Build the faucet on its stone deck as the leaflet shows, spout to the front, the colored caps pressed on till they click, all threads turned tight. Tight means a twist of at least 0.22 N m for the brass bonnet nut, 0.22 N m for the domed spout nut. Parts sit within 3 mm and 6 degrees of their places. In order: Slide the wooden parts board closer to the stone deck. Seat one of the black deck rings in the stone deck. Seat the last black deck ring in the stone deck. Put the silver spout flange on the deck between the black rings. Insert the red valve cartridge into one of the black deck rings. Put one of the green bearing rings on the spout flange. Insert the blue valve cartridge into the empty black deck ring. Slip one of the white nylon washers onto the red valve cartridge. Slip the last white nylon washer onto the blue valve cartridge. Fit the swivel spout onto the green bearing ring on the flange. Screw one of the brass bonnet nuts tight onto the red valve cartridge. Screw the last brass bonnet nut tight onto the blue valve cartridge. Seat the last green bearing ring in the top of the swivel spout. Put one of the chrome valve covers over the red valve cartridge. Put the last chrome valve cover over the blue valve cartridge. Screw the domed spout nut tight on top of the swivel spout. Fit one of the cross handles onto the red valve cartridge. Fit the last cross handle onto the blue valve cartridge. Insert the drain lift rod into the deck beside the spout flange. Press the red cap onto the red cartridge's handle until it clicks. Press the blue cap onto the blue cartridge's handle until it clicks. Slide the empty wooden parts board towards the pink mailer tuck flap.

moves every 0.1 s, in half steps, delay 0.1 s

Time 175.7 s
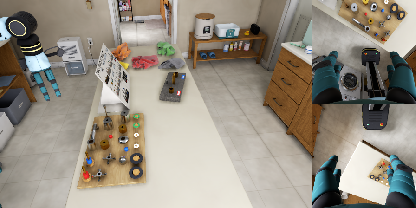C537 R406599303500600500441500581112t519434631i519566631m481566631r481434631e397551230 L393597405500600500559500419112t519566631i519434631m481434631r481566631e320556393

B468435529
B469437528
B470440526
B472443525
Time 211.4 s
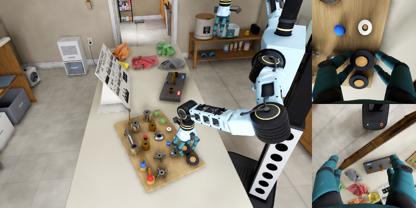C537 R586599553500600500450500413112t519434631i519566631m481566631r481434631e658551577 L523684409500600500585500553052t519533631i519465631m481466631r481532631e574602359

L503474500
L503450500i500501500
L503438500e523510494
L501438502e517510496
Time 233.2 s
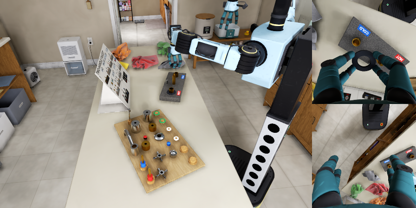C537 R604598578500600501433501426112t519434631i519566631m481566631r481434631e680551587 L520654561500600500538500407039t519527631i519472631m481473631r481528631e528589487

hold
hold
hold
hold
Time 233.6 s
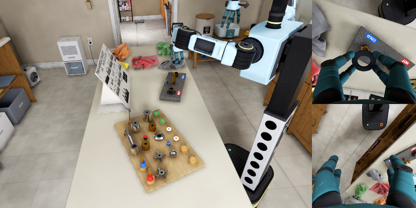C537 R608598583500600500430500429112t519434631i519566631m481566631r481434631e684550589 L524654570500600500534500406039t519527631i519472631m481473631r481528631e528589494

hold
hold
Li500509498m500507499
hold
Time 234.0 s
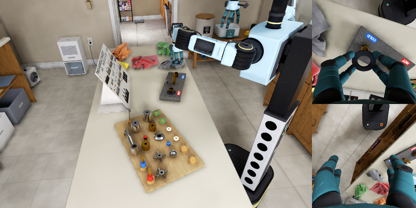C537 R608599585500600499430500429112t519434631i519566631m481566631r481434631e684551589 L524655572500600499534499406039t519527631i519472631m481473631r481528631e528589495

hold
hold
hold
hold
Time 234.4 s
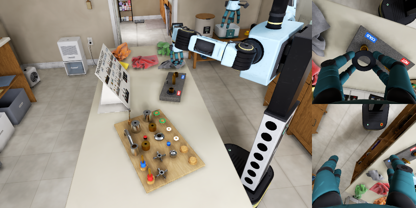C537 R608599584500600500430500429112t519434631i519566631m481566631r481434631e684551589 L524654571500600500534500406038t519527631i519472631m481473631r481528631e528589495

hold
L502516496
L502538496
L502564496
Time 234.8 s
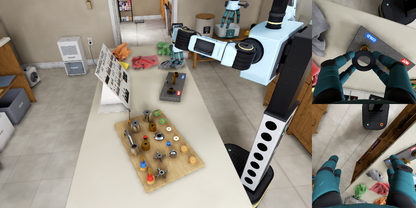C537 R608599585500600500430500429112t519434631i519566631m481566631r481434631e684551589 L524655571500600500534500406038t519527631i519472631m481473631r481528631e528589495

L502578496
L502574496
L502560496
L502538496
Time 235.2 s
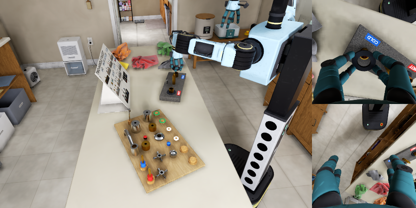C537 R608599585500600500430500429112t519434631i519566631m481566631r481434631e684551589 L524667571500600499534499406038t519527631i519472631m481473631r481528631e528595496

L502522496
hold
hold
hold
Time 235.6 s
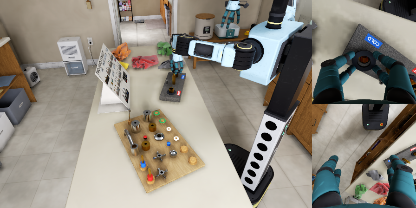C537 R608599584500600500430500429112t519434631i519566631m481566631r481434631e684551589 L524671571500600500534500406038t519527631i519472631m481473631r481528631e528598496

L500500497
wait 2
L502506496
L500516494
L500526494
L499532496e505512503
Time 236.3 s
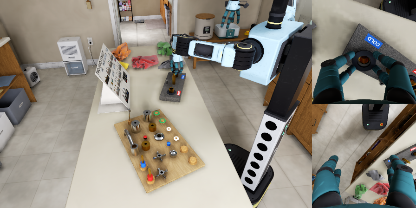C537 R608599585500600500430500429112t519434631i519566631m481566631r481434631e684551589 L524672570500600500534500406038t519527631i519472631m481473631r481528631e528598496

L500534497
L502532499t500496499i500507498m500506499r500494499
L503524497t500499500i500502500m500502500r500498500
Lt500501500i500499500m500499500r500501500
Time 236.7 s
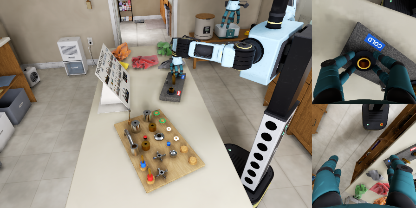C537 R608599585500600500430500429112t519434631i519566631m481566631r481434631e684551589 L524677570500600500534500406038t519527631i519472631m481473631r481528631e529600497

Lt500503500i500497500m500497500r500503500
Lt500505500i500495500m500495500r500505500
Lt500507500i500493500m500492500r500507500
Lt500505500i500493500m500492500r500504500
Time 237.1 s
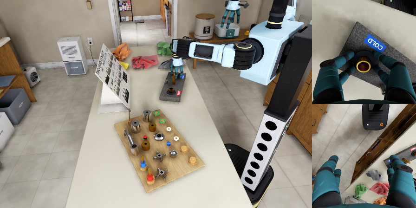C537 R608599584500600500430500429112t519434631i519566631m481566631r481434631e684551589 L524679570500600500534500406044t519530631i519470631m481471631r481531631e529601497

Li500494500m500493500
L499498498i500495500m500495500
L500484497
L500466497i500499500m500499500
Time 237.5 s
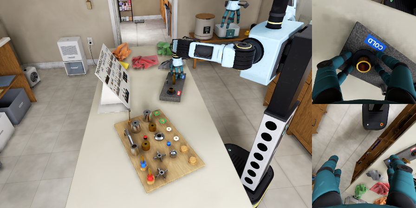C537 R608599585500600500430500429112t519434631i519566631m481566631r481434631e684551589 L524679570500600500534500406055t519534631i519464631m481464631r481535631e529601497

L502440499i500502500m500502500
L500422497i500503500
L502420499i500503500
L500428497m500502500e498464494
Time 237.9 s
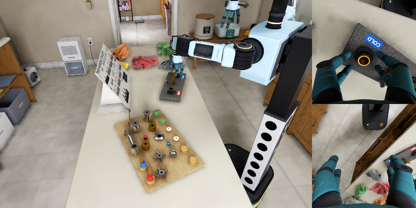C537 R608599585500600500430500429112t519434631i519566631m481566631r481434631e684551589 L524672570500600500534500406055t519534631i519463631m481464631r481535631e528598496

L502452496
hold
hold
hold
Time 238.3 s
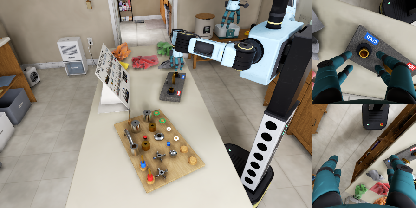C537 R608599585500600500430500429112t519434631i519566631m481566631r481434631e684551589 L524663570500600500534500406053t519534631i519465631m481465631r481535631e528593495

hold
L498476491500502500500t500495500i500506500m500505500r500495500
L496456480500504500500i500510500
L489450447500510500500t500495500i500505500m500505500r500495500
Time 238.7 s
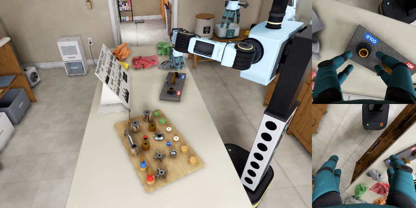C537 R608599585500600500430500429112t519434631i519566631m481566631r481434631e684551589 L524662570500600500534500406052t519534631i519466631m481466631r481534631e528593495

L482462413500514500500t500495500i500505500m500505500r500495500
L473478381500520500500t500495500i500503500m500505500r500495500e451476389
L470490361500524500500t500499500m500503500r500497500
L468496350499528498500t500495499i500509498m500508498r500492498
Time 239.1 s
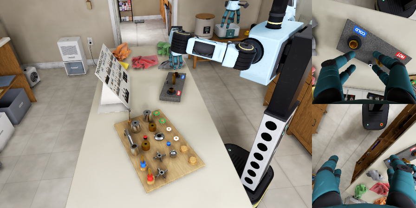C537 R608599585500600500430500429112t519434631i519566631m481566631r481434631e684551589 L522656560499600500528500404038t519527631i519473631m481472631r481528631e522589484

L468498347499528498500t500498499i500503499m500503499r500497499
L467500345499528498500t500494499i500507498m500508498r500493498
L468500347499528498500t500501501i500497501m500498501r500502501
L468500347499528498500m500498501e510512353
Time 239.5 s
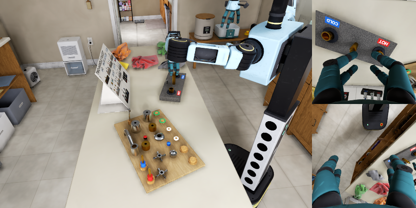C537 R608599584500600500430500429112t519434631i519566631m481566631r481434631e684551589 L516655533499600501511501401027t519522630i519479630m481478630r481522630e517588460

L469500345497528500500e523514356
L469500345497528500500e535518358
L469500345497528500500
L468500347499528498500
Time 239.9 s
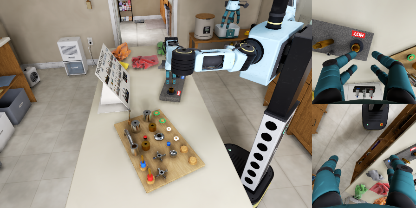C537 R608599584500600500430500429112t519434631i519566631m481566631r481434631e684551589 L510655510499600501496501400033t519525631i519475631m481476631r481525631e519590436

L468502347499528498500
L468500347497528500500
L468500347497526500500
L468500347497526500500
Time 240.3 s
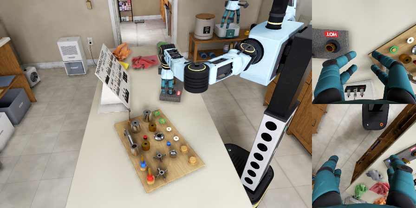C537 R608599584500600500430500429112t519434631i519566631m481566631r481434631e684551589 L505655486500600501481501402034t519525631i519475631m481476631r481525631e530596415

L468500347497528500500
L468500347497528500500e588540434
L469500345497528500500e586536444
L469502345497528500500e579530454
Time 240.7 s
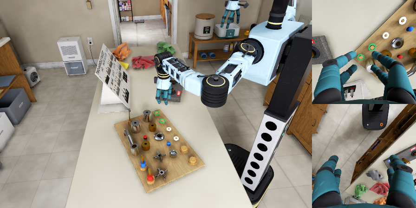C537 R608599584500600500430500429112t519434631i519566631m481566631r481434631e684551589 L500655465500600501468501405034t519525631i519475631m481476631r481525631e544602401

L469510348498528501500e571522464
L470530358498526501500e562518471
L474554373497522503500
L481578406496516501500
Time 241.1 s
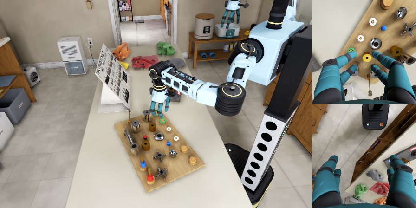C537 R608599584500600500430500429112t519434631i519566631m481566631r481434631e684551589 L495657439500600502453502412034t519525631i519475631m481476631r481525631e556606395

L491590440
L497576469
L501552486498502501500
L502526493
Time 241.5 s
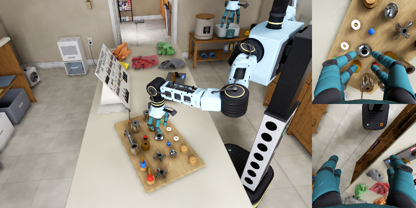C537 R608599584500600500430500429112t519434631i519566631m481566631r481434631e684550589 L493670430501600500448500414034t519525631i519475631m481476631r481525631e559607394

L503512497
hold
hold
hold
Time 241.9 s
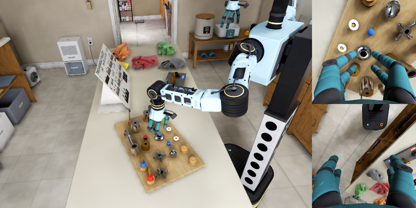C537 R608599584500600500430500429112t519434631i519566631m481566631r481434631e684550589 L493673429500600500448500415034t519525631i519475631m481476631r481525631e559607393

hold
hold
hold
L504496502
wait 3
L504514502
L504528502e497508503
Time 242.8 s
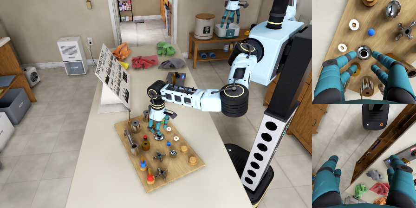C537 R608599584500600500430500429112t519434631i519566631m481566631r481434631e684550589 L493673429500600500448500415034t519525631i519475631m481476631r481525631e560607393

L504542502
L501546502
L501542502
L503532500
